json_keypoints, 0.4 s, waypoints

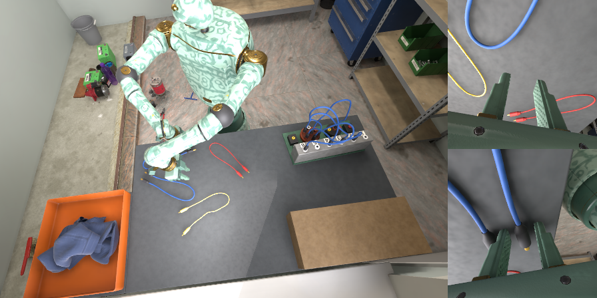R 440 58 15, -25 23 -94, -68 -73 1, 31. L 594 180 96, -18 29 -94, -85 -53 0, 31. Base. Camera 778 563 1028, -36 -28 -89, -51 86 -7
{"right": {"points": [469.9, 30.8, 127.6, 457.2, 77.2, 14.7, 422.0, 39.8, 14.9]}, "left": {"points": [615.2, 145.3, 208.8, 571.9, 166.9, 96.1, 615.5, 193.8, 96.1]}, "base": [0.0, 0.0, 0.000]}

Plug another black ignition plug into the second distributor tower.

{"right": {"points": [469.7, 31.0, 128.3, 446.3, 66.0, 15.5, 432.5, 51.3, 15.6]}, "left": {"points": [615.4, 145.4, 208.6, 572.0, 167.0, 95.9, 615.6, 193.9, 95.9]}}
